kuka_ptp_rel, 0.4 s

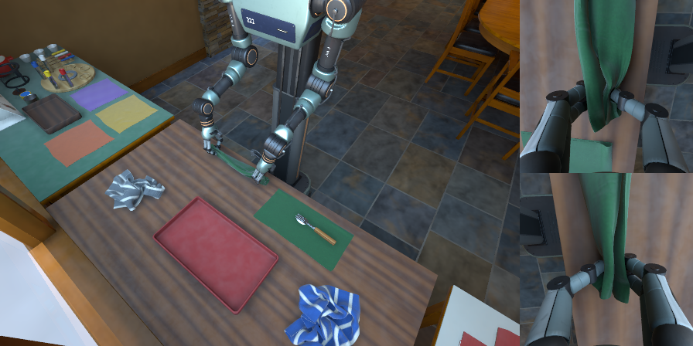R joints -13 -7 89 6 -71 -4, 341 -141 797, 8 22 -97, 100 -1 8, 4, tips 0 -9 142, 12 11 145, -12 12 144. L joints -14 -8 90 7 -71 -5, 340 132 802, 8 -25 -97, -100 1 -9, 8, tips 0 12 143, 12 -11 144, -12 -15 145. Torso joints 901. Base. Camera 897 564 1724, -49 -38 -78, -61 79 0

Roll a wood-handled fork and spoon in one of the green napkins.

R: PTP_REL {A1 -0.31, A2 -0.18, A3 0.18, A4 -0.10, A5 0.65, A6 -0.19}
R: GRIP(0.0)
R: SET_thumb({thumb_x 0.0, thumb_y -0.7, thumb_z 1.3})
R: SET_index({index_x 0.0, index_y -0.3, index_z 0.7})
R: SET_middle({middle_x 0.0, middle_y 0.4, middle_z 0.6})
L: PTP_REL {A1 0.00, A2 0.17, A3 -0.08, A4 0.30, A5 0.20, A6 -0.10}
L: GRIP(0.0)
L: SET_thumb({thumb_x 0.0, thumb_y -1.1, thumb_z -0.5})
L: SET_index({index_x 0.0, index_y 1.5, index_z -0.7})
L: SET_middle({middle_x 0.0, middle_y 1.2, middle_z -0.4})
